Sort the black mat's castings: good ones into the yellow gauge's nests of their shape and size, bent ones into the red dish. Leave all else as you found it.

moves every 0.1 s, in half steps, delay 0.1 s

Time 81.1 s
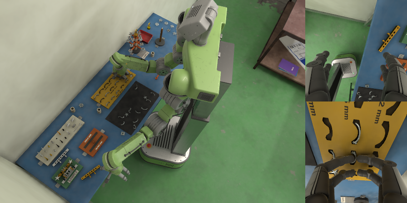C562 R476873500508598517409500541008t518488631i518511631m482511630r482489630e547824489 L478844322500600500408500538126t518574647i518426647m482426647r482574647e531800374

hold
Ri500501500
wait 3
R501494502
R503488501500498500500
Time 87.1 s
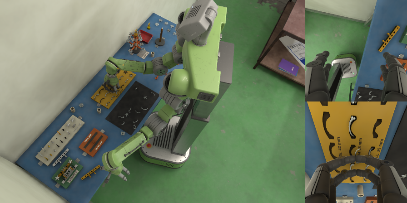C562 R459869467492598483589499455000t518493631i518505631m482506631r482494631e541819485 L477844322500600500408500538126t518574647i518426647m482426647r482574647e531800375

R493502503
hold
hold
R503500501
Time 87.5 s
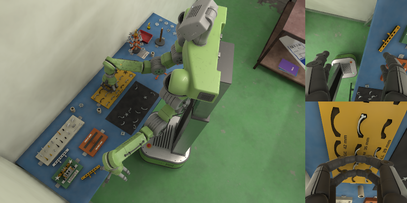C562 R457870467492598483591500459000t518493631i518505631m482506631r482494631e538818485 L478844322500600500408500538126t518574647i518426647m482426647r482574647e531800375

hold
R504504503
R504510503
R505514502
R503512501
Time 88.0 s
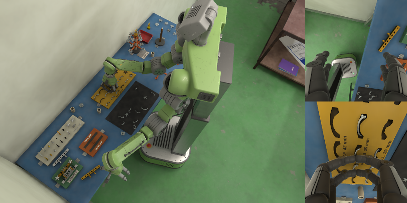C562 R457871467492598483591500459000t518493631i518505631m482506631r482494631e539819485 L477844322500600500408500538126t518574647i518426647m482426647r482574647e531800375

R503510501
R501506502t500506496i500490494m500490494r500510494
Rt500502499i500496498m500496498r500504498
Rt500499500i500501500m500501500r500499500
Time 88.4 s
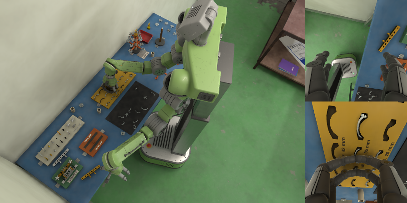C562 R457873467492598483591500458000t518493631i518505631m482506631r482494631e539819485 L477844322500600500408500538126t518574647i518426647m482426647r482574647e531800375

Rt500498500
Rt500498500i500503500m500502500r500498500
Rt500496500i500506500m500505500r500496500
Rt500494500i500509500m500508500r500493500
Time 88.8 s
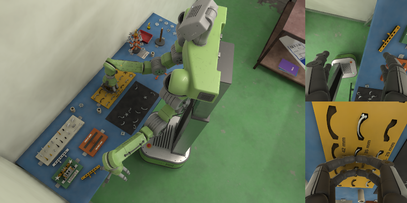C562 R457873467492598483591500458000t518490631i518507631m482508631r482492631e539819485 L478844322500600500408500538126t518574647i518426647m482426647r482574647e531800375

hold
hold
hold
hold
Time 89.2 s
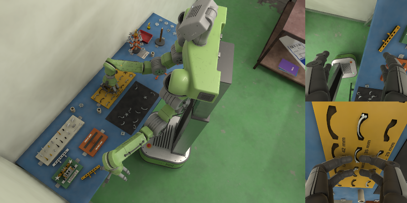C562 R457873467492598483591500458014t518485631i518515631m482515631r482486631e539819485 L478844322500600500408500538126t518574647i518426647m482426647r482574647e531800375

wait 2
R503494501
R504488500
R514480493500492500500
R529474486500480500500
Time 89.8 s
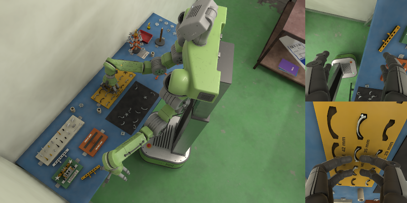C562 R458871467492598483592500460014t518485631i518515631m482515631r482486631e539819485 L477844322500600500408500538126t518574647i518426647m482426647r482574647e531800375

R555474471500458500500
R579478457500440500500
R602486444500422500500
R613492439500412500500
